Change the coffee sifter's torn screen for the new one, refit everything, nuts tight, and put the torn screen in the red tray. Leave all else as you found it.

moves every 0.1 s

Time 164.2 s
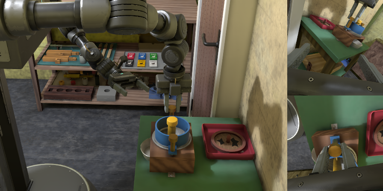C532 R523671496500600500600500497026e488573455 L493687553563509423425478437110e411651648

R500500500500563500500
R501500500500563500500
R501500500500563500500
R501500500500562500500e500505499
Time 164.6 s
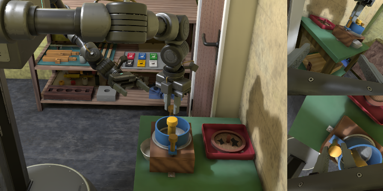C532 R523671496500600500566500425026e488579452 L493687553563509423425478437110e411651648

R501500500500562500500e501499501
R501500500500562500500
R501500500500562500500e501499501
R501500499500563500500e501499501
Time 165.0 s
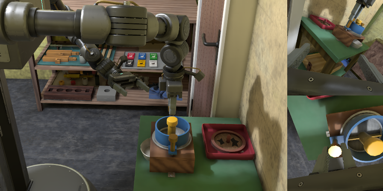C532 R523672496500600500503500400026e488579452 L493687553563509423425478437110e411651648

R501500499500563500500e501497502
R501500499500563500500e501499501
R501500499500563500500e501500501
R501500499500562500500e501499501
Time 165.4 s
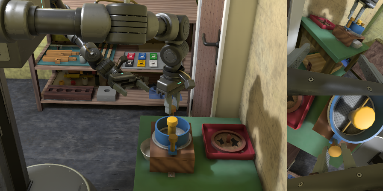C532 R523672497500600500429500429026e488579453 L493687553563509423425478437110e411651648

R501500499500562500500e500501500
R501500499500562500500e501500501
R501500499500562500500e500499501
R500500499500563500500e500500500
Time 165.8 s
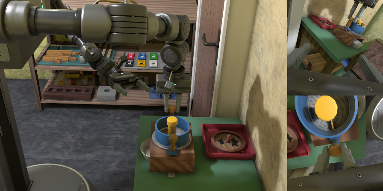C532 R523672497500600500401500512026e488579453 L493687553563509423425478437110e411651648

R500500499500562500500e501500500
R500500499500563500500e501501500
R500500499500563500500e500501500
R500500499500563500500
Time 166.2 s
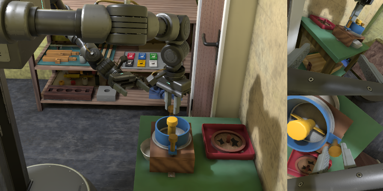C532 R523672497500600500439500580026e488579453 L493687553563509423425478437110e411651648

R500500499500561500500e499500499
R500500499500553500500
R500500499500543500510
R500500499500526500508
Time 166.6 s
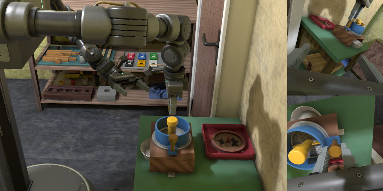C532 R523672496500600500505500600026e488581452 L493687553563509423425478437110e411651648

R500500499500512500500
R499500500
R499500501500497500500
R499500501500481500500
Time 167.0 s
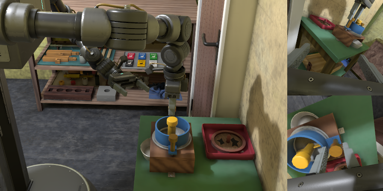C532 R523672496500600500516500599034e488581452 L493687553563509423425478437110e411651648

R500500500500464500500e501490503
R500499500500449500500
R500499500500442500500
R500500501500438500500e500484507
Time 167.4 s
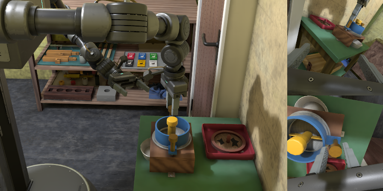C532 R523672496500600500460500591034e488578453 L493687553563509423425478437110e411651648

R500500500500437500500
R500500500500438500500
R500499500500438500500e499484507
R500499500500438500500
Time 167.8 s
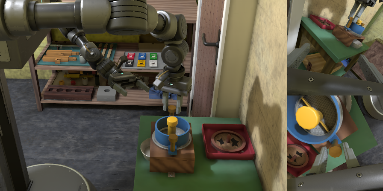C532 R523672496500600500406500534034e488572456 L493687553563509423425478437110e411651648

R499500499500438501500e499489505
R500499500500438501500e500497501
R500500500500438500500e501502498
R500500500500437500500
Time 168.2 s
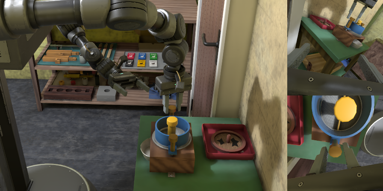C532 R523672496500600500410500456034e488569457 L493687553563509423425478437110e411651648

R500500499500437500500e500499499
R500501500500437500500e500503498
R500500501501438500500
R500499500500438500500e500499499
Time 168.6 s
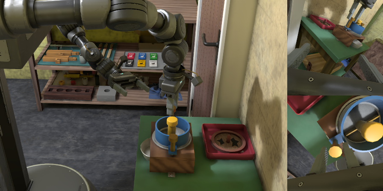C532 R523672497500600500470500404034e488569457 L493687553563509423425478437110e411651648

R500500499500438500500e500500500
R500500500500438500500e500501499
R500500500500438500500e500500500
R500500500500437500500e500499500
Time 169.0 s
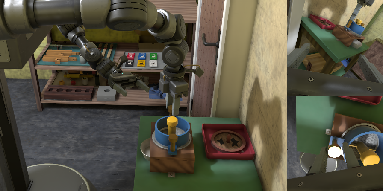C532 R523672496500600500548500412034e488569457 L493687553563509423425478437110e411651648

R500500500500437500500e500499500
R500500500500437500500e500500500
R500499500500438500500e500501499
R500500500500438500500e500502499
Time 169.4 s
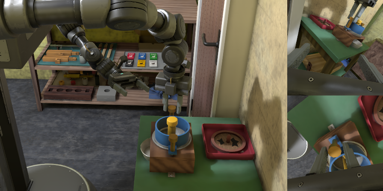C532 R523672496500600500597500475034e488569457 L493687553563509423425478437110e411651648

R500500500500438500500e500500499
R499500500500438501500e500499501
R500499500500439501500
R500500500500447500500
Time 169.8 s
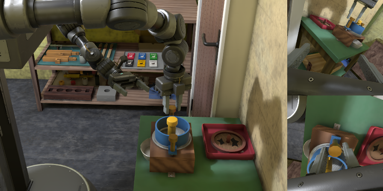C532 R523672496500600500586500551034e488569457 L493687553563509423425478437110e411651648

R500500500500457500500
R499500500500475500500
R500500500500489500500
hold
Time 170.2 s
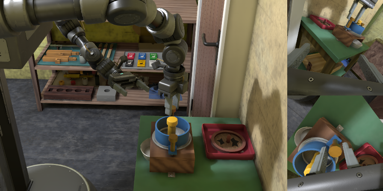C532 R523672496500600500559500581034e487566459 L493687553563509423425478437110e411651648

R500500500500500500465
hold
hold
hold
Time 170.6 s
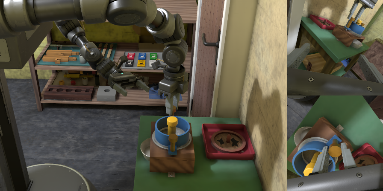C532 R523672496500600500559500581027e487566459 L493687553563509423425478437110e411651648

hold
hold
R500499500500518500500
R500500500500537500500
R500500500500553500500
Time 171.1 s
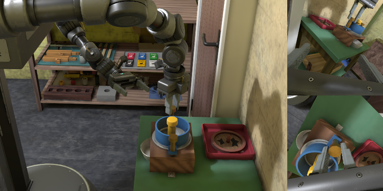C532 R523672496500600500574500567026e488567458 L493687553563509423425478437110e411651648

R500500500500558500500
R500500500500561500500
R500500500500562500500
R500500500500562500500
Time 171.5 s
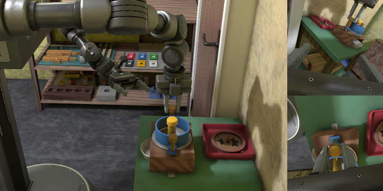C532 R523672496500600500600500506026e488573455 L493687553563509423425478437110e411651648

R500500500500562500500
R501500500500562500500
R501499500500563500500e500512496
R501500500500563500500e500507498
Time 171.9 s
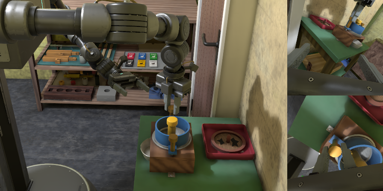C532 R523672496500600500567500425026e488579453 L493687553563509423425478437110e411651648

R501500500500562500500e501501500
R501500500500562500500e500500500
R501500500499563500500e500499501
R501500499499563500500e500498502 Le500500500
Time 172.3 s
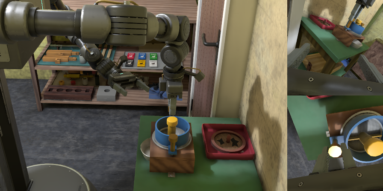C532 R523672497500600500493500400026e488579452 L493687553563509423425478437110e411651648

R501500499499563500500e500500502
R501500499499563500500e499499502
R501500499499563500500e500501503
R501500499499562500500e500499503
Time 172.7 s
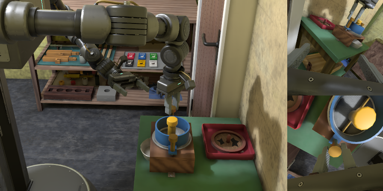C532 R523672497500600500423500436026e488579452 L493687553563509423425478437110e411651648

R501500499499563500500e500498503
R501500499499562500500e500499501
R501500499500563500500e500499502 Le500500500
R500500499500562501500e501500501
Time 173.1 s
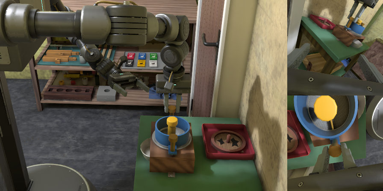C532 R523672497500600500401500512026e488580452 L493688553563509423426478437110e411652649

R500499499500562501500e501498502
R500499499500562501500e501500502
R500500499500563501500e501501501
R500500499500563501500e499501500
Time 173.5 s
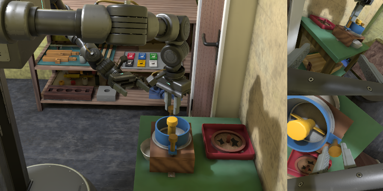C532 R523672497500600500439500579026e488579453 L493687553563509423425478437110e411651648

R500500499500562500500e499502499
R500500499500556500500
R500500499500546500500
R500500499500529500500
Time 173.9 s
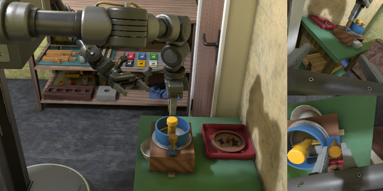C532 R523672497500600500502500600027e488581453 L493687553563509423425478437110e411651648

R500500499500515500500
hold
hold
R500500499500502500513
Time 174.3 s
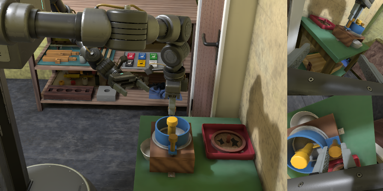C532 R523672497500600500513500599026e488582452 L493687553563509423425478437110e411651648

hold
hold
hold
hold
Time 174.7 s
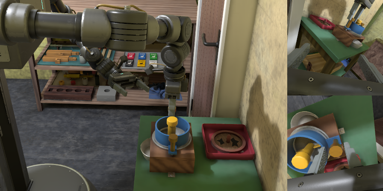C532 R523672496500600500515500599040e488582452 L493687553563509423425478437110e411651648

hold
R500495501
R500489500
R500479500500498500500e500479499
R500474497500495500500e500472496
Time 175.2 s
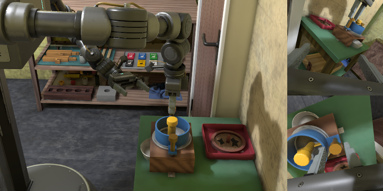C532 R523669496500600500514500599040e488579452 L493687553563509423425478437110e411651648

R499473490500489500500e499471489
R498479481500484500500e497479482
R498488470500481500500e495484474
R498496462500481500500
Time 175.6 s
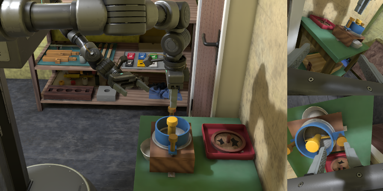C532 R523660490500600500496500600040e487570446 L493687553563509423425478437110e411651648

R498499458500481500500
R497500457500480500500
R497500458500480500500
R497500459500480500500
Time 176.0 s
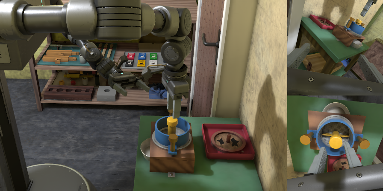C532 R522660475500600500471500596040e484568433 L493687553563509423425478437110e411651649

R497500459500480501500
R497502460500481501500
R498507468500482500500
R499514478500484500500
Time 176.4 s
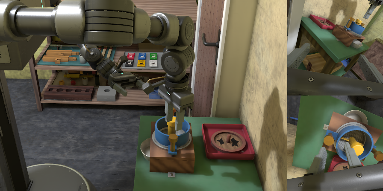C532 R521661461499600500451499587040e480567422 L493687553563509423425478437110e411651649

R499521489500488500500
R500524495500493500500
R500522499
R500516500499496500500
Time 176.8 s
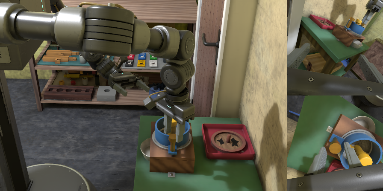C532 R521668457500600500439499579040e480572421 L493687553563509423425478437110e411651649

R500509500500482500500
R500503500500465500500
R500500500500450499500e501487504
R500499501500442499500
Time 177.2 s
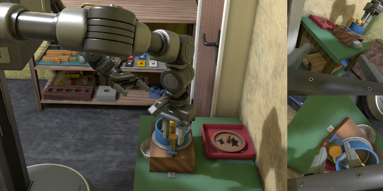C532 R521672457499600500419499558040e481571423 L493687553563509423425478437110e411651649

R500499500500438500500
R500500500500438500500e501498503
R500500500500438500500e500500500
R499501500500437500500e499505496
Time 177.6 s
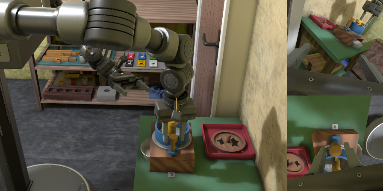C532 R521671457500600500403500474040e481568424 L493687553563509423425478437110e411651648

R500500500500437500500
R500500500500437500500e500499500
R500499500500437500500e500500500
R500500500500438500500
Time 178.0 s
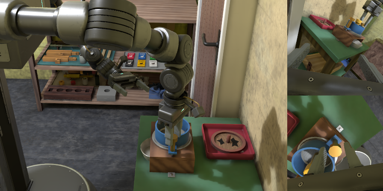C532 R521671457500600500453500412040e481568424 L493687553563509423425478437110e411651648

R500500499500438500500e499502497
R500500500500437500500
R500500500500437500500e499502497
R500499500500438500500
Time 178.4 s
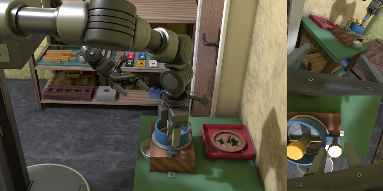C532 R521672457500600500521500402040e481568424 L493687553563509423425478437110e411651648

R500500500500438500500e499502497
R500500500500437500500e500501500
R499500500500438501500e500502499
R500499500500438501500e500501499
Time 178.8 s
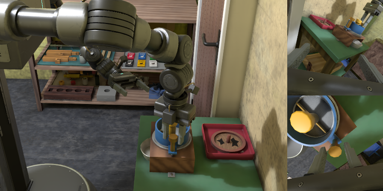C532 R521672457500600500590500456040e481569424 L493687553563509423425478437110e411651648

R500499500500437500500
R500501500500439500500e500499500
R500500500500446500500
R500500500500458500500e500500500
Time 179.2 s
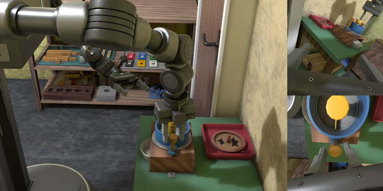C532 R521672457500600500595500531040e481568424 L493687553563509423425478437110e411651648

R500499500500474500500
hold
hold
R500500500500500500460
